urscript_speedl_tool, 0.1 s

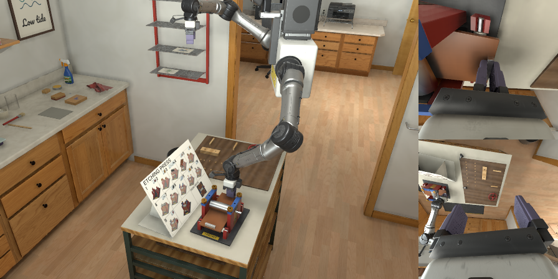R -95 496 1935, 0 100 0, 5 0 100, 94. L 120 1109 1373, 0 100 0, 44 0 90, 10. Base. Camera 1195, 0 50 86, 100 -1 0

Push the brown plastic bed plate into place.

speedl(in_tool([0.000, 0.000, 0.000, 0.00, 0.00, 0.00]), a=5) # right
rq_move(0) # right
speedl(in_tool([0.003, 0.004, 0.000, -0.05, 0.06, 0.06]), a=5) # left
rq_move(188) # left
set_base([0.000, 0.000, 0.00])
